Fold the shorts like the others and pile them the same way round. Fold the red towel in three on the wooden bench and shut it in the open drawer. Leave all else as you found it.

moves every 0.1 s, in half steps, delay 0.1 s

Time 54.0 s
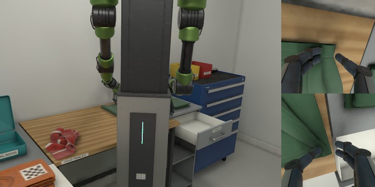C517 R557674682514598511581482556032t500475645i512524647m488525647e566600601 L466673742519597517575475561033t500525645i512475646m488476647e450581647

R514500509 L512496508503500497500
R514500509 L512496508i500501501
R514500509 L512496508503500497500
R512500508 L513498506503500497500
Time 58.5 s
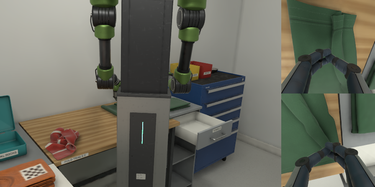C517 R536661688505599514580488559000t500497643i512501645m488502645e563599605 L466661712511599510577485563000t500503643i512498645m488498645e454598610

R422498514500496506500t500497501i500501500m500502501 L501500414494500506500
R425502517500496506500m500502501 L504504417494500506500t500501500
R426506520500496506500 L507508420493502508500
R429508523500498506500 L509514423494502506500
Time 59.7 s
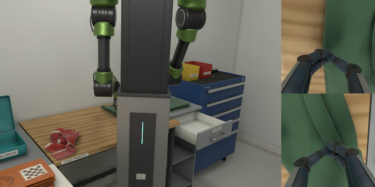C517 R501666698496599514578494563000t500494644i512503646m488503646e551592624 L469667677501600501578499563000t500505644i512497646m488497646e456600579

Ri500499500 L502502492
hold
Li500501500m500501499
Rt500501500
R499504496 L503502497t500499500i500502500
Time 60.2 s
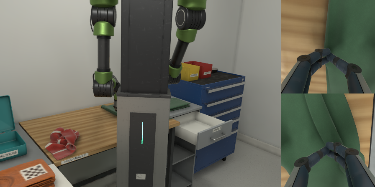C517 R499667699495599514577495563000t500494644i512503646m488503646e550591625 L470668675500600500578500563000t500505644i512497646m488497646e456600578

R499510491499500497500 L509506492
R498518487497498497500 L514512490
R497522484495498496500 L517518487
R497524482495496496500 L517520487
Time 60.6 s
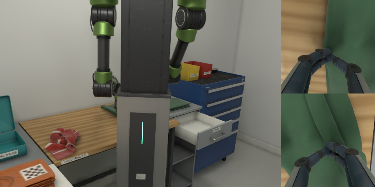C517 R499669697496599512577495564000t500495644i512503646m488503646e549591625 L471670674500600500578500563000t500505644i512497646m488496646e456600577

R497524482495496496500 L518522485
R497524482496498494500 L517520487
R497522484496498494500 L517518487t500494497i500505497m500505498
R497516489 L514512490t500486493i500512494m500512495
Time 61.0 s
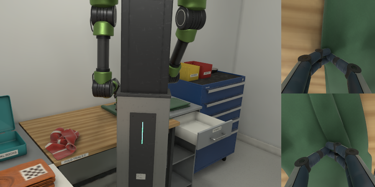C517 R498673695499600510576494565000t500495644i512503646m488503646e548590627 L474674672500600500578500563000t500504644i512497646m488497646e455600576

Lt500481489i500516491m500516492
Lt500482489m500515492
Rt500502499i500498499 Li500515492m500515492
Rt500510495i500491496m500493496
Rt500517490i500485492m500487492
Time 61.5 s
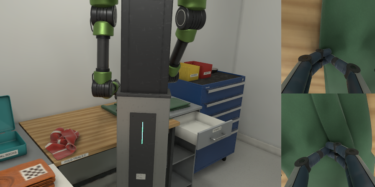C517 R498674694500600509575494565000t500496644i512502646m488503646e547589627 L475674671500600500578500563000t500501642i512499645m488499645e455599576

Rt500519489i500484492m500485492 L501500498
Rt500517490i500485492 L501502498
L501504498
Rt500515492i500486493m500487494 L501504498
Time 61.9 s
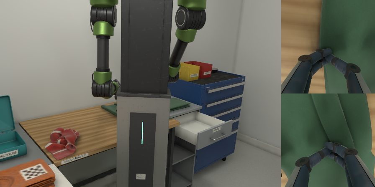C517 R498674694500600509575494565000t500498642i512501645m488501644e547589627 L475675671500600500578500563000t500501642i512499645m488499645e455599576

Rt500509495i500492495m500493496 L501506498
Rt500503498i500497498m500498499 L501506498
Rt500497501i500502500m500503501 L501506498
Rt500496501i500501501 L501506498
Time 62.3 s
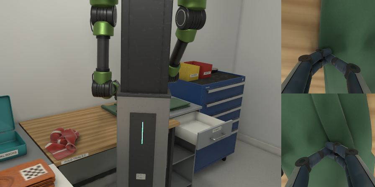C517 R498674694500600509575494565000t500497643i512502645m488503645e547589627 L475676671500600500578500563000t500501642i512499645m488499645e455600576

Ri500501501 L501506498
hold
Rt500504498i500496498m500497499
Rt500513493i500489494m500490495
Rt500518489i500485491m500485492
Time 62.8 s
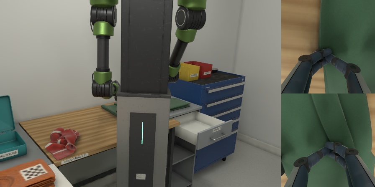C517 R498674694500600509575494565000t500496643i512502646m488503645e547589627 L475677671500600500577500563000t500501642i512499645m488499645e455600576

Rt500517490
Rt500515492i500486493
Rt500514493i500487494m500488494
Rt500508496i500492496m500493496
R504500501t500502499i500497499m500498499 L501502498
R507502504t500496502i500502501m500503501 L501504498
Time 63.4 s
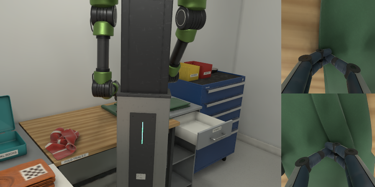C517 R498674694500600509575494565000t500498642i512501645m488502645e547589627 L475677671500600500577500563000t500501642i512499645m488499645e455600576

R510502509t500495502i500502501m500503501
R511502512t500502499i500497498m500498499
R511502512500498500500t500511494i500490495m500490496 L501502498
R511502512501498498500t500517490i500485492m500485493
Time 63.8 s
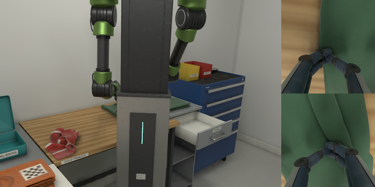C517 R500675696500600509575494565000t500496642i512502645m488504645e547589629 L475677671500600500577500563000t500501642i512499645m488499645e455600576

R511502512503498499500m500486493
R510500514
R511500512503498499500
R510500514t500515492i500486492m500487493
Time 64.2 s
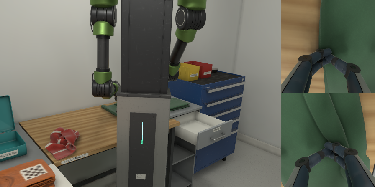C517 R501675698500600510575493566000t500499641i512500645m488501645e547588631 L475677671500600500577500563000t500501642i512499645m488499645e455600576

R510502514
R510502514503500499500 L501504498
R511502512i500486493
R511500512503498497500
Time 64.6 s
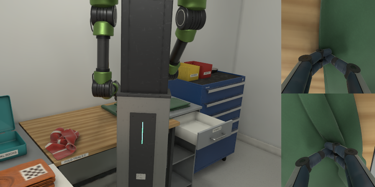C517 R503676701501599511574492567000t500499641i512500645m488501645e547586633 L475677671500600500577500563000t500501642i512499645m488499645e455600576

R510500514
R510502514 L501502498
R510502514503500499500
R510502514
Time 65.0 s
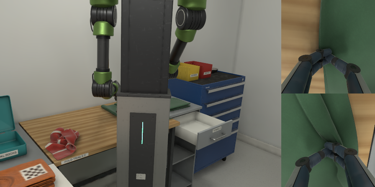C517 R504676703502599512574490567000t500499641i512500645m488501645e547585635 L475677671500600500577500563000t500501642i512499645m488499645e455600576

R510502514503498499500
R510502514503498499500
R508502513
R508502513503500499500
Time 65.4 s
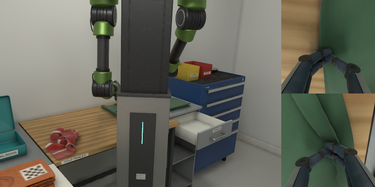C517 R506677706503599513573489568000t500499641i512500645m488501644e546584637 L475677671500600500577500563000t500501642i512499645m488499645e455600576

R508500513503500499500 L501504498
R510500514503498499500
R509500511
L501502498
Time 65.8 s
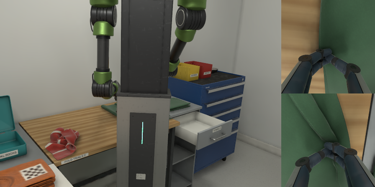C517 R507677708503599514572488568000t500499641i512500645m488501644e546582639 L475677671500600500577500563000t500501642i512500645m488499645e455600576

R504500501501500498500
hold
L501504496
hold
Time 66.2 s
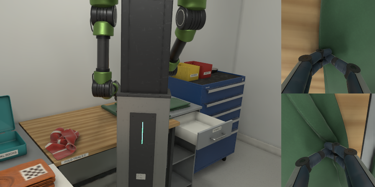C517 R507676708504599514572487568000t500499641i512499645m488501644e546582640 L475677671500600500577500563000t500501642i512500645m488499645e455600576

hold
R502500501 L501502498
R505500504
R508500509503500499500 L501504498
R509500511
R508498513505498497500
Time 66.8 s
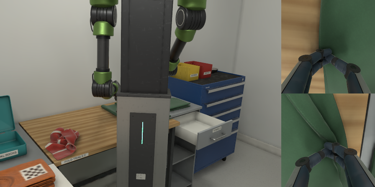C517 R508677710504599515572486568000t500499641i512499645m488501644e546581640 L475677671500600500577500563000t500501642i512500645m488499645e455600576

R510498514
R510498514503498497500 L501502498
R510498514503498497500
R509498511
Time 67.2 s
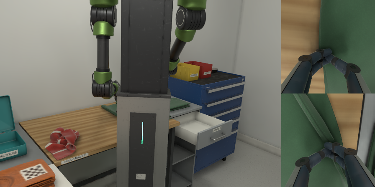C517 R510676712506598517571484568000t500499641i512500645m488501644e546580642 L475677671500600500577500563000t500501642i512500645m488499645e455600576

R509498511503500497500 L501504496
R511498512503500497500
R511498512505498497500
R510498514 L501502498
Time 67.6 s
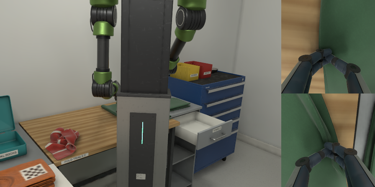C517 R511676714507598519571482568000t500499641i512500645m488501644e546579643 L475677671500600500577500563000t500501642i512500645m488499645e455600576

R509500511505498497500
R508500513 L501504498
R511502512503500497500
R511500512503498497500
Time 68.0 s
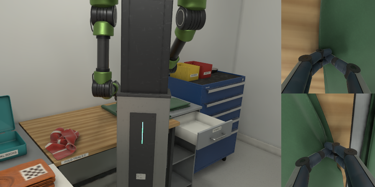C517 R512676717508597521570479568000t500499641i512500645m488501644e546578645 L475677671500600500577500563000t500501642i512500645m488499645e455600576

R511500512503498497500 L501502498
R510500514
R510502514503500497500
R511502512503500497500
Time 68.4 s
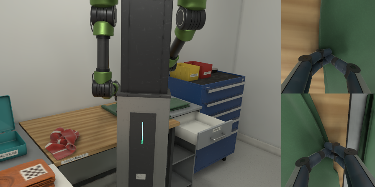C517 R514677719510597522569477569000t500499641i512500645m488501644e545575648 L475677671500600500577500563000t500501642i512500645m488499645e455600576

R511500512505498497500 L501504496
R510500509
L501502496
hold
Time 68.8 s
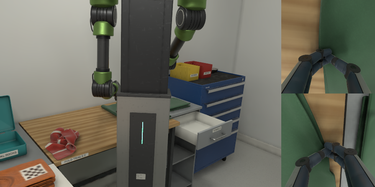C517 R515677721510596524568475569000t500499641i512500645m488501644e545573650 L475677671500600500577500563000t500501642i512500645m488499645e455600576

R502498501
L501504498
hold
hold
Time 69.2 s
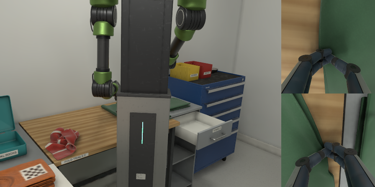C517 R515677722510596525568475569000t500499641i512500645m488501644e545573651 L475677671500600500577500563000t500501642i512500645m488499645e455600576

hold
R501494496e498488506 L501498498e501494503
R501480498e499476504 L501484498e501480503
R501460498e500464500 L501464498e499464502
R501442496e503462490 L501444498e500452500
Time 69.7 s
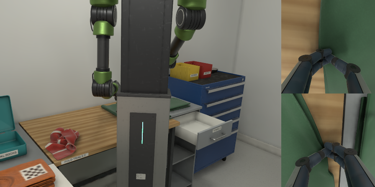C517 R515676722510596524568475569000t500499641i512500645m488501644e545570651 L475676671500600500578500563000t500501642i512499645m488499645e455597576

R502432494e505460485 L501432496e500446500
R502432494e504454489 L501434496e500444500
R501436496e501444498 L501440496e499444502
R501440496e499440504 L501442498e501444504
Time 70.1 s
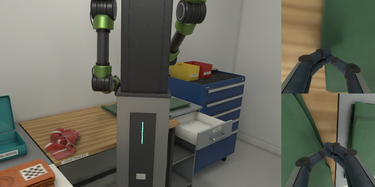C517 R515667722510596524568475569000t500499641i512500645m488501644e546566649 L475667671500600500578500563000t500501642i512499645m488499645e455590576

R501444498e498434508 L500446500t500486492i500513493m500513493e501444504
R501454498t500510495i500491495m500492496e493420521 L500454500t500492495i500507496m500507496e500444506
R501470498t500504498i500496497m500497498e493436523 L501472498t500498499i500502499m500502499e500460506
Rt500497501i500501500m500502500 Lt500503501i500498501m500498501
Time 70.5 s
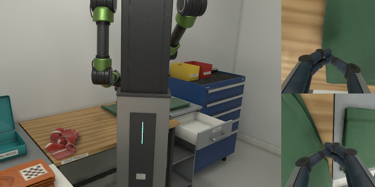C517 R515658722510596524568475569000t500499642i512500645m488501645e545556649 L475658671500600500578500563000t500502643i512499645m488499645e455581576

Rt500495502i500502501m500503501 Lt500503501
Ri500502501 Li500499500m500499500
Lm500499500
Rt500497501
hold
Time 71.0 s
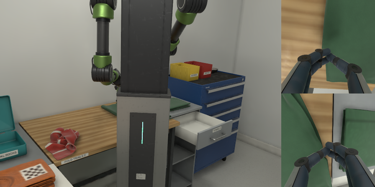C517 R515656722510596524568475569000t500496643i512502646m488504646e545551651 L475656671500600500578500563000t500504643i512497646m488497646e455579576

B500499503
B501496513
B503492528
B505488542
B507484555
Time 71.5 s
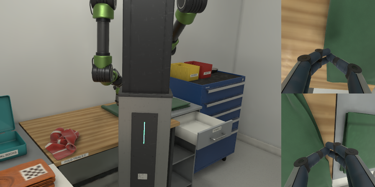C517 R509656722509596525564475572000t500495643i512503646m488505646e542551654 L471656669500600500574500567000t500504643i512497646m488497646e458578573

Rm500499500 Li500499500 B508481564
L503498499 B509480570
B509479572
B508480572
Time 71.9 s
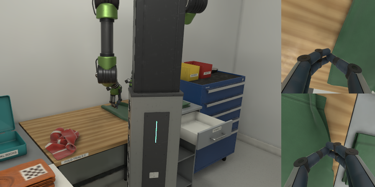C517 R488656723504596526549475583000t500494643i512503646m488504646e532551663 L461656664500600500560500580000t500504643i512497646m488497646e466578566

B507481566
B507484557
Rm500499500 B506487545
R503498497 B504491532
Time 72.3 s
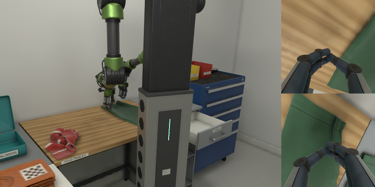C517 R467656719499596527533475591000t500494643i512503646m488504646e523551668 L452656656500600500544500590000t500504643i512497646m488497646e474578562

B501496516
Rt500500501i500499500
hold
hold
